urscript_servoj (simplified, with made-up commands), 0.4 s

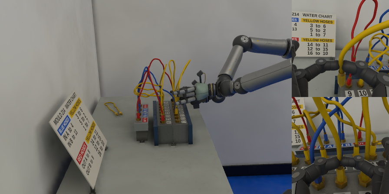R joints 104 -1 -135 77 -29 -63 -106, 809 6 155, 100 0 -6, 0 -100 0, 0, tips 0 -9 129, 23 78 146, 0 7 131, -23 78 145. L joints 115 43 -135 99 9 -44 -156, 806 232 262, 99 -8 -7, -8 -100 0, 1, tips 0 11 128, 23 -77 145, 0 -8 129, -23 -88 141. Torso joints 622. Base. Camera 873 1766 726, 4 -95 -30, -100 -3 -5
right: servoj([1.8178, -0.0254, -2.3625, 1.3503, -0.5138, -1.0910, -1.8564])
right: rq_move(255)
right: set_thumb([0.000, -0.009, 0.129])
right: set_index([0.023, 0.078, 0.146])
right: set_middle([0.000, 0.007, 0.131])
right: set_ring([-0.023, 0.078, 0.145])
left: servoj([2.0073, 0.7576, -2.3505, 1.7254, 0.1640, -0.7665, -2.7301])
left: rq_move(252)
left: set_thumb([0.000, 0.011, 0.128])
left: set_index([0.023, -0.077, 0.145])
left: set_middle([0.000, -0.008, 0.129])
left: set_ring([-0.023, -0.088, 0.141])
set_torso([0.622])
set_base([0.000, 0.000, 0.0000])

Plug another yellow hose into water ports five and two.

right: servoj([1.7800, -0.0490, -2.3999, 1.3101, -0.4826, -1.0811, -1.8564])
right: set_thumb([0.000, 0.008, 0.115])
right: set_index([0.023, 0.077, 0.145])
right: set_middle([0.000, -0.021, 0.107])
right: set_ring([-0.023, 0.077, 0.146])
left: servoj([1.9996, 0.7492, -2.3462, 1.7076, 0.1566, -0.7568, -2.7205])
left: rq_move(255)
left: set_thumb([0.000, -0.005, 0.117])
left: set_index([0.023, -0.077, 0.146])
left: set_middle([0.000, 0.017, 0.110])
left: set_ring([-0.023, -0.089, 0.140])
set_torso([0.621])
set_base([0.000, 0.000, 0.0001])
